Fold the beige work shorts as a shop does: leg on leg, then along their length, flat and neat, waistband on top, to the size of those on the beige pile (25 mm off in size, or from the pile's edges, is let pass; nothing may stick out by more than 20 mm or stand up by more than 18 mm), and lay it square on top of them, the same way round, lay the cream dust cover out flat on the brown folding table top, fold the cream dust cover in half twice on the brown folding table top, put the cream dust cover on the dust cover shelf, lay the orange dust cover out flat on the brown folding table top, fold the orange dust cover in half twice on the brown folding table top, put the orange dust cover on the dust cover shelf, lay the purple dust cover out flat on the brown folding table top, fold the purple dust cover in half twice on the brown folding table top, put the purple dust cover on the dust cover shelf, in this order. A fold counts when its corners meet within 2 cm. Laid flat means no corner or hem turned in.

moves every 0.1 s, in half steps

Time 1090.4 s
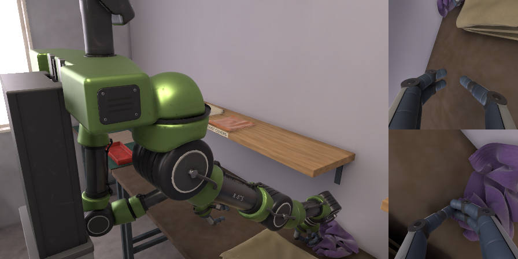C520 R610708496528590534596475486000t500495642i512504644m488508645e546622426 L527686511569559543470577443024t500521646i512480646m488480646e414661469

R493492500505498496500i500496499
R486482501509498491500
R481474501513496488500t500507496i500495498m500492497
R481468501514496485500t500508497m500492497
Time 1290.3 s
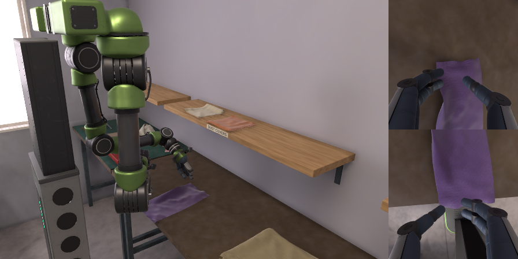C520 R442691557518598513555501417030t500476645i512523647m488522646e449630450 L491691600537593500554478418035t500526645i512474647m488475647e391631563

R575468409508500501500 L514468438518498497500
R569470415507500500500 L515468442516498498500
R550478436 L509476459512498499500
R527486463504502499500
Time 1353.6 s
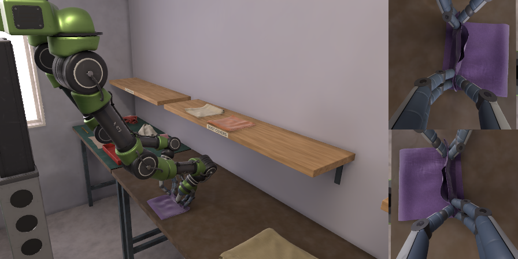C520 R485703556482592535583496555000t500495645i512505648m488504647e449621493 L469703582525592470416504445000t500510647i512495647m488493648e396620575

L500500500
hold
hold
hold
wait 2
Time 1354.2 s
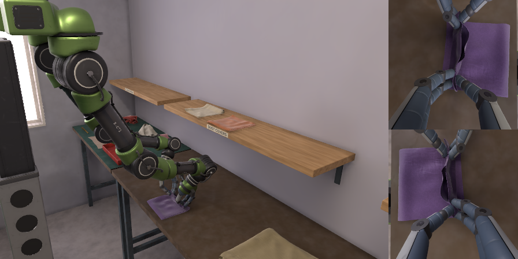C520 R485703556482592535583496555000t500495645i512505648m488504647e449621493 L469703582525592470416504445000t500510647i512495647m488493648e396620575

R501500502 L500498500
R504500502 L502500503502500499500
R504500502502500499500
hold
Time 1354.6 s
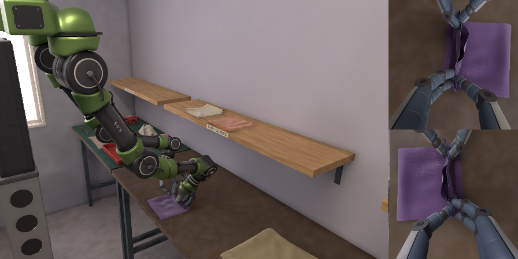C520 R486703556482592535583495555000t500495645i512505648m488504647e449620493 L469703582525592470416505445000t500510647i512495647m488493648e396620575

L500498500
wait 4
R497498500 L498498497
hold
hold
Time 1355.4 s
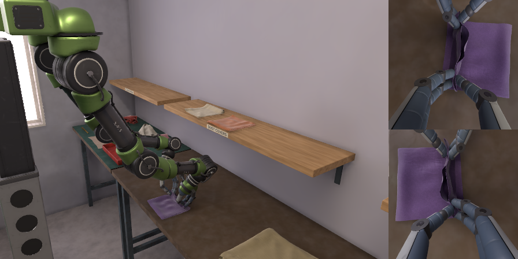C520 R486703556482592536583495555000t500495645i512505648m488504647e449620493 L469703582525592470417505445000t500510647i512495647m488493648e396620575

hold
hold
R504498502500500497500t500521487i500480489 L505498504500500497500i500520489
R509496506502500496500t500513492i500488493m500490494 L510496507502500496500t500481490i500512493m500513493
R514496509504500495500t500496498i500504497m500505498 L515496511503500493500t500498496i500496498m500498497
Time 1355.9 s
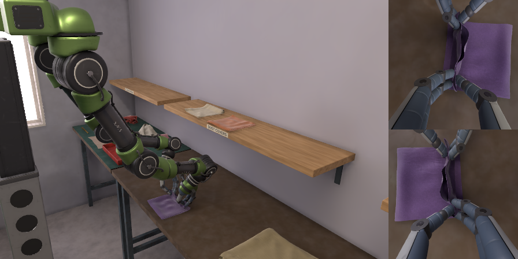C520 R486703557483592536583494555000t500495644i512505648m488504647e449620493 L470703583526592471417506445000t500510647i512494647m488492648e396620575

R515496511505500494500t500484501i500515499m500515500 L515496511504500492500t500511498i500486499m500488498
R517496513504500492500t500481502i500516500m500515501 L515498511504500492500t500514500i500485500m500486500
R517496513506500491500m500514501 L515496511505500494500t500513501i500487501
R515494511506500491500t500494500i500506500m500507500 L515494511506500491500t500505501i500494501m500494501
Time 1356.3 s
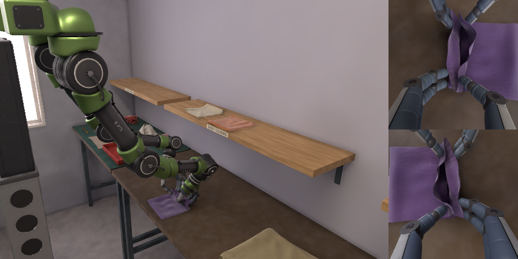C520 R489703559486591538583490555024t500479645i512520647m488519647e450620494 L473703585529592473417510445024t500521645i512481647m488480647e397619576

R514492509506500491500t500499500i500501500m500502500 L514490509507500490500t500501500i500498500m500499500
R513490508507500490500 L513488508507500490500
R513490508507500490500 L512486506507500490500
R513486508507500490500t500504499i500496499m500497499 L511484509507500490500
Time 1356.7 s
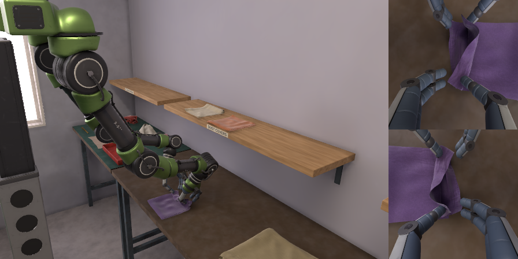C520 R492702561491591541582484555027t500477645i512521647m488521646e449620493 L476702586534591476418517446026t500522646i512479647m488479647e396620575

R513480508507500490500t500501500i500499500m500500501 L511480509507500490500
R514476509506500488500i500501500m500501500 L513476511507500490500
R513472508508500487500 L513472508508500487500
R506458505508500487500i500501500 L507460503508500487500
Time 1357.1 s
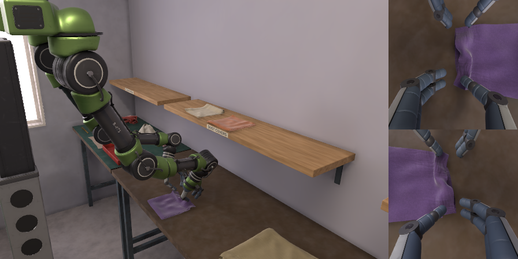C520 R494699562496590544581477554025t500479645i512521646m488521647e447621492 L478698588539590479419523447026t500522646i512479647m488479647e394621574

R499442498509500486500t500499500 L499444498509500486500
R491430494511500485500 L494430495511500485500
R489426491511500485500 L488428494511500485500
R491444494 L490446493
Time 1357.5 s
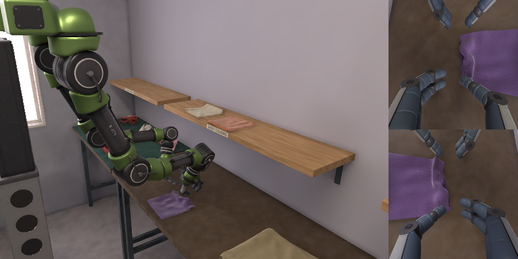C520 R494689562503587549579467552026t500478645i512521646m488521646e441625487 L478689588546587484421533448026t500522646i512479647m488479647e387625571

hold
L499488498500500497500
L500496500
hold
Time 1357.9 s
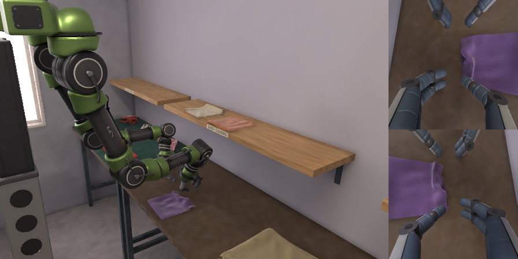C520 R494685562505586551578465552026t500478645i512521646m488521646e440626486 L477685587549586486422535449026t500522646i512479647m488479647e385625570

hold
R474500484505500494500t500495500i500505500m500505500 L474500484504500492500t500504500i500496500m500496500
R450502472508500487500t500487500i500513500m500513500 L453502470508500487500t500513500i500488500m500487500
R429504460511500482500t500479500i500521500m500520500 L434504457511500482500t500520500i500480500m500480500
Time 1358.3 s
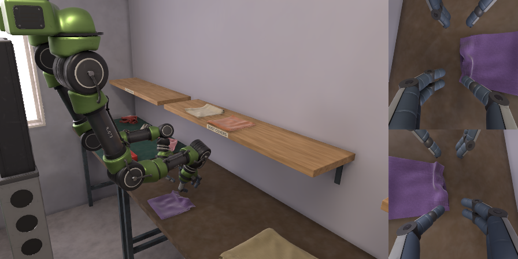C520 R492686560507585552577462551036t500473645i512525647m488526647e436627483 L475686586551585487423538449035t500527646i512475647m488475647e380627568

R423502455513500481500t500475500i500526500m500525500 L426502450513500481500t500525500i500475500m500475500
R420504454513500481500t500480500i500521500m500521500 L424504449513500481500t500521500i500479500m500479500
R423504455513500481500 L424506449513500481500
R423508455513500481500 L425510451511500482500
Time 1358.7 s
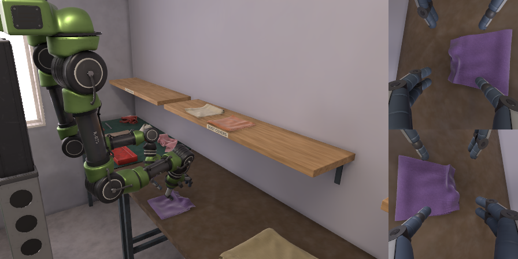C520 R480686554516580557572451548086t500448646i512551647m488551647e421631470 L464686579559580493427550452086t500552646i512450647m488450647e363631560

R422510453514500482500 L424512449511500482500
R421512449513500483500 L424514449511500482500
R421514449513500483500 L421514449511500482500
R421514446511500482500 L421514449511500482500
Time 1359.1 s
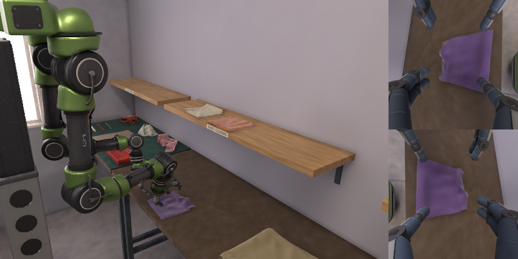C520 R468688546524574563567441544090t500446646i512553647m488553647e408631456 L452688571567574498433559456089t500554646i512448647m488448647e345631553

R424522449513500481500 L424520449513500481500i500499500
R437550457515500479500 L437550457514500478500
R452582468515500477500 L449582468515500477500
R462606475517500475500 L461606477516500474500
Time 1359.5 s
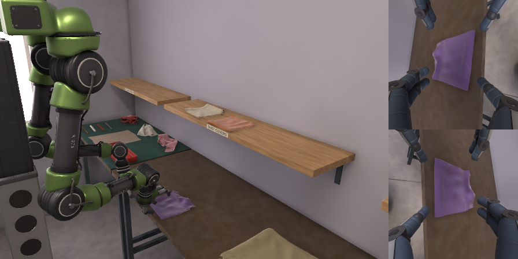C520 R457694540532566568560431540090t500446645i512553647m488553647e399627443 L442695564575566503440569460090t500554646i512447647m488448647e329627551

R470612480517500475500 L470612482517500475500
R486590491513500481500 L485592493513502481500
R504562502 L502562503
R518538511 L518538511
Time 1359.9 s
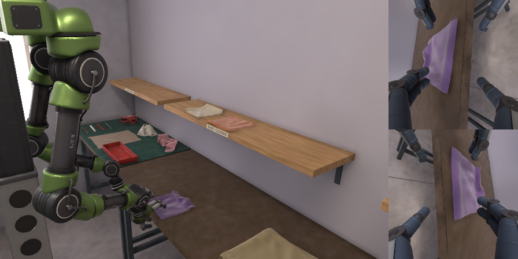C520 R455709538539557572552422534090t500446645i512553647m488553647e399626439 L439709562582557507448579466090t500554646i512447647m488448647e326627552

R526528516 L525528517
R528524519 L528524519
R527524517 L528522519
R521522515 L519520513
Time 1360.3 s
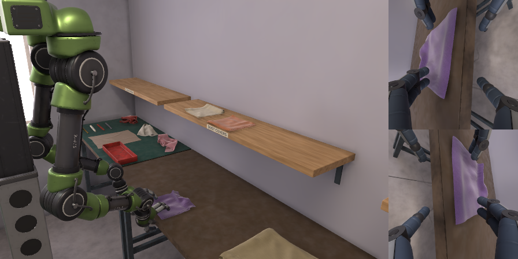C520 R459713541539556573551421534090t500446645i512553647m488553647e401628444 L443714565582556507449579467090t500554646i512447647m488448647e332628552

R512522506 L510520507
R504522502 L502520503
R499520498 L501520502
R497514500 L500514500
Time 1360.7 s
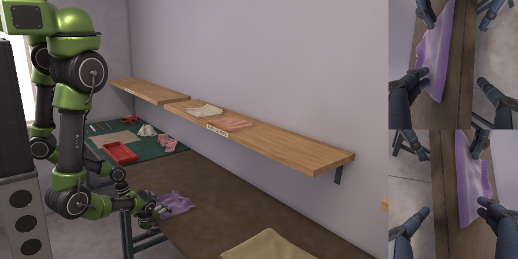C520 R461717542539557573551421534090t500446645i512553647m488553647e403629447 L445717566582557507449579467090t500554646i512447647m488448647e335629552

L500508500
hold
R500500500
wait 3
R495500496 L495500496
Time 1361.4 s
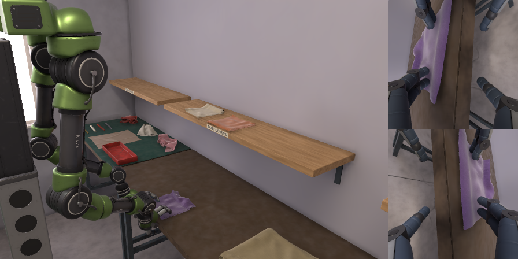C520 R460718542539557573551421534090t500446645i512553647m488553647e403629448 L445718566582557507449579467090t500554646i512447647m488448647e335629552

R491500494 L491500494
R489500491 L487498489
R487498489 L486498491
R487498489 L486498491
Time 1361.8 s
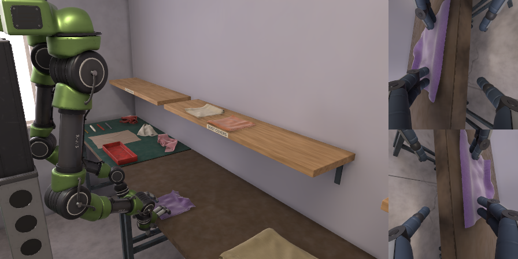C520 R459718541539557573551421534090t500446645i512553647m488553647e403629446 L444718565582557507448579467090t500554646i512447647m488448647e334629552

R486500491 L487498492
R490500493
hold
L496500498
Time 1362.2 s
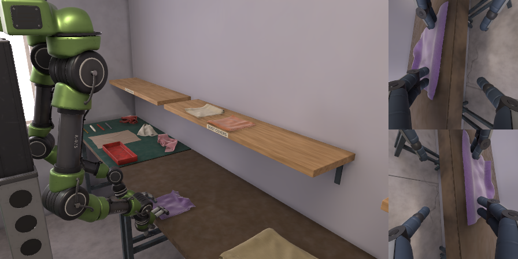C520 R458718540539557573551421534090t500446645i512553647m488553647e402628445 L442718564582557507449579467090t500554646i512447647m488448647e332628552

hold
hold
hold
R501502502
R501504502 L499502498
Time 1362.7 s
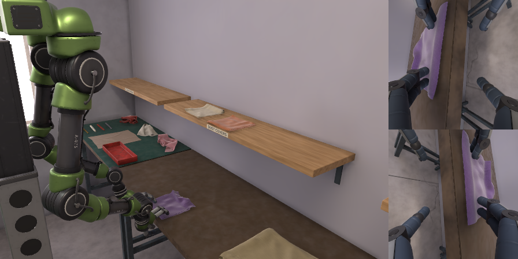C520 R458718540539557573551421534090t500446645i512553647m488553647e402628445 L442718564582557507449579467090t500554646i512447647m488448647e332628552

R498504501 L496502498
R493502497 L494500495
R490500493 L491500494
R487500492 L490498493
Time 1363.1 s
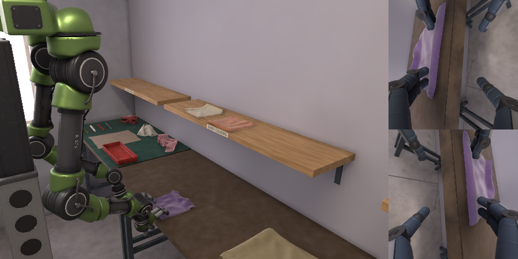C520 R457719540539557573551421534090t500446645i512553647m488554647e402628445 L441718564582557507448579467090t500554646i512447647m488447647e332628552

R486500491m500499500 L490500493
R487500492 L490500493
Rm500498500 L491500494
hold
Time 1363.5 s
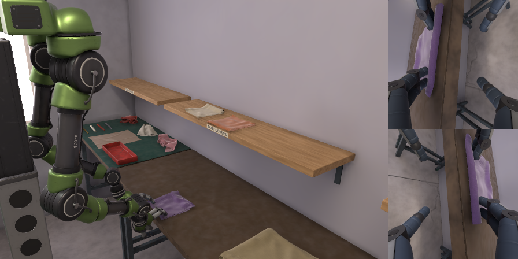C520 R455719538539557573551421534090t500446645i512553647m488554647e401628443 L440718563582557507449579467090t500554646i512447647m488447647e330628553

R498500497
hold
hold
hold
R500490500m500498500 L500492500
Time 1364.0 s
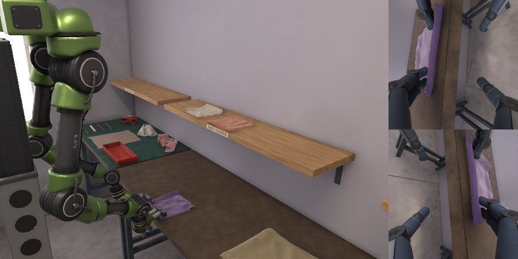C520 R455719538539557573551421534090t500446645i512553647m488554646e401628443 L439718562582557507449579467090t500554646i512447647m488447647e330628553

R501482502 L501484502
R501474502m500498500 L504476502
R505474504m500500501 L505476504
R514482509m500501500 L514484509
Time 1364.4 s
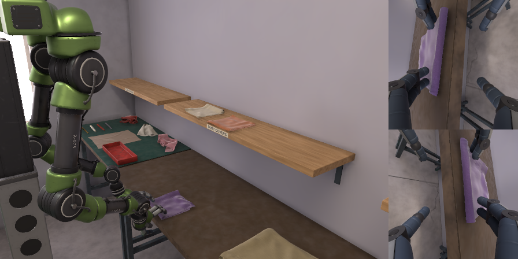C520 R455715538539557573551421534089t500446645i512553647m488552647e400627442 L440715563582557507448579467090t500554646i512447647m488447647e329627552

R526492518 L525492517
R535498524 L534498523
R538504525 L535504524
R528508519 L527506517
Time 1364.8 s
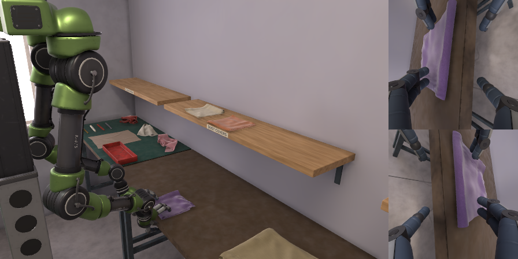C520 R461715542539557573551421534090t500446645i512553647m488553646e402628446 L445715566582556507449579467090t500554646i512447647m488447647e333628552

R518510511 L517510510
R508514504 L507512503
R504512502 L503512500
R501514502 L500512500
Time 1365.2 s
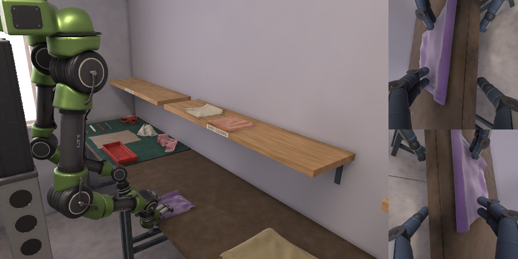C520 R462717543539557573551421534090t500446645i512553647m488553646e404629449 L446717567582557507449579467090t500554646i512447647m488447647e336629552

R501514502 L500512500
R497510500 L497508500
R495506496 L495506496
R491502494 L492502496
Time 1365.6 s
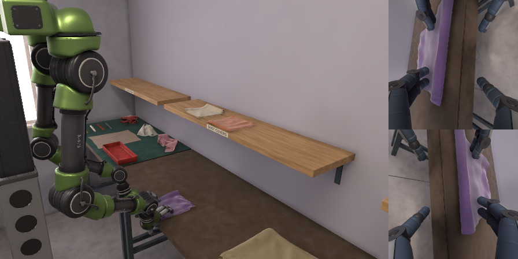C520 R462719543539557573551421534090t500446645i512553647m488554646e404629449 L446718567582557507448579467090t500554646i512447647m488447647e337629552

R490500493 L491500494
R489500491 L490498493
R487500492m500498501 L490498493
R487500492 L490500493
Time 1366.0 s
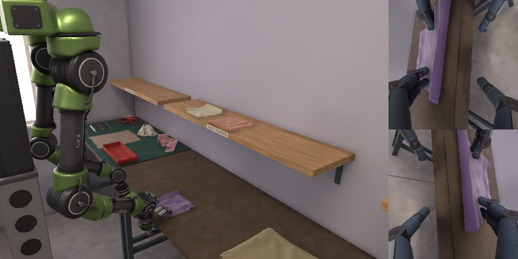C520 R460719542539557573551421534090t500446645i512553647m488554647e404629448 L445718566582557507448579467090t500554646i512447647m488447647e335629552

R488500494 L491500494
R491500494
Rm500497500
hold
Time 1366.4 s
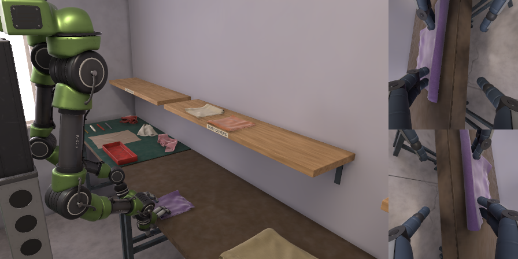C520 R459719541539557573551421534090t500446645i512553647m488554647e403629447 L444718565582557507448579467090t500554646i512447647m488447647e334629552

Rm500496500
hold
Rm500496500
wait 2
Rm500496500 L499502498
R499502498
R498504497 L496502498
R495504496 L494502495
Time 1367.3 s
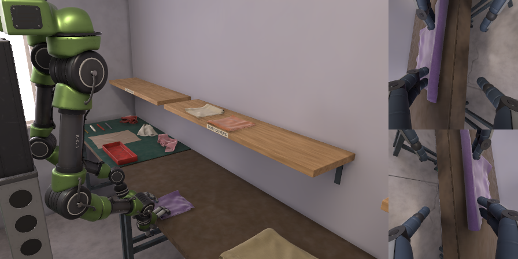C520 R459719541539557573551421534090t500446645i512553647m488554646e403629447 L444719565582557507449579467090t500554646i512447647m488446647e334629552

R494502495m500495500 L491502494
R491502494 L490500493
R490500493m500494501 L490500493
R490500493m500493501 L491498494m500502500
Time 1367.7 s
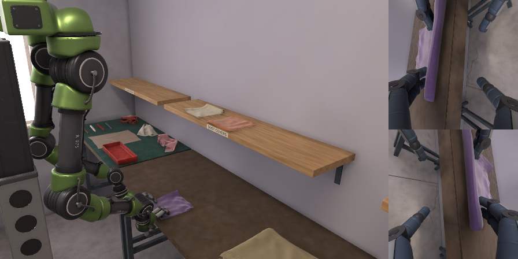C520 R458719540539556573551421534091t500446645i512553647m488555646e403628446 L442719564582557507449579467091t500554646i512447647m488446647e333629553

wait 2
Rm500492501 Lm500502500
L499500498
Lm500502500
Rm500492501
hold
Rm500491501
R496502498 L497500500
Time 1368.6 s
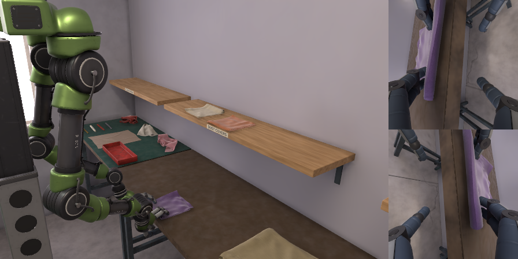C520 R458719540539556573551421534090t500446645i512553647m488554647e402628445 L442719564582557507449579467090t500554646i512447647m488446647e332628552

R495502496 L495500496m500503500
R494502495 L492500496
R491500494 L491498494
R491500494m500490500 L490500493
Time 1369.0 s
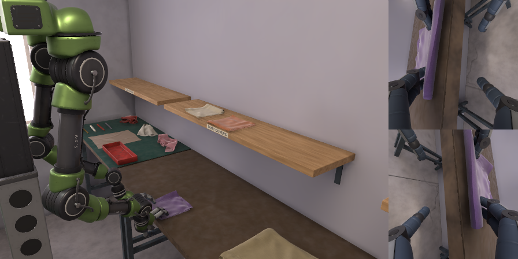C520 R457719539539556573551421534090t500446645i512553647m488554647e402628445 L441719563582557507449579467090t500554646i512447647m488447646e332628553

R491502494 L490500493
R493502493 L491500494
R494502495
L496500498
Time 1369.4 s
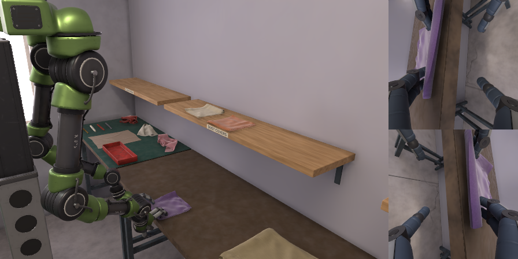C520 R456719539539556573551421534090t500446645i512553647m488553646e402628444 L439719563582556507449579467090t500554646i512447647m488447646e330628553

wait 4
Rm500491501 L499502498
Lm500503501
hold
hold
hold
R499500498
R499498498 L500500500
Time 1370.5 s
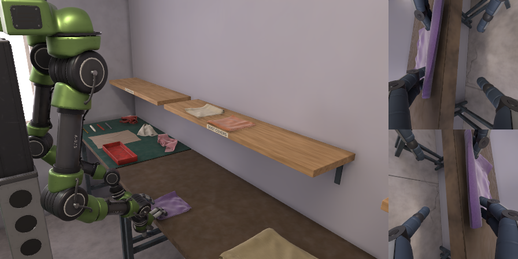C520 R456719539539556573551421534090t500446645i512553647m488553647e402628444 L439719562582556507449579467091t500554646i512447647m488446647e330628553

R500498500 Lm500505501
R504500502
R506500505 Lm500505500
R509502506m500493500
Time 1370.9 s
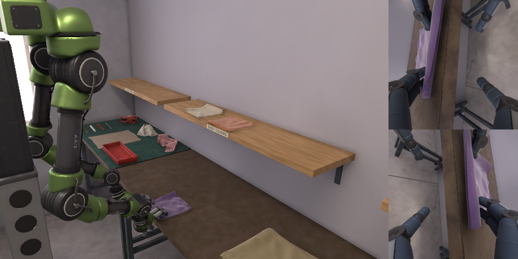C520 R457718539539556573551421534089t500446645i512553647m488551647e402628444 L439719562582556507449579467090t500554646i512447647m488447647e330628553

hold
R505502504m500495500
hold
Rm500496501 Lm500505500
Rm500497501
Rm500498501
hold
